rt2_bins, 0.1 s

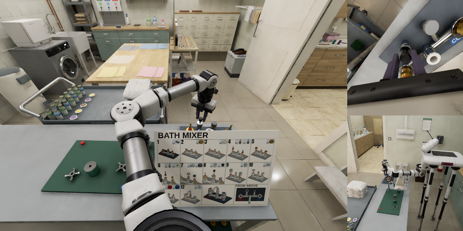R 787 -149 974, 0 0 -100, -56 -83 0, 28. Base. Camera 254 0 1462, 75 0 -66, 0 -100 0

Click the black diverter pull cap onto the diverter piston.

0 128 128 128 128 128 128 173 128 128 128
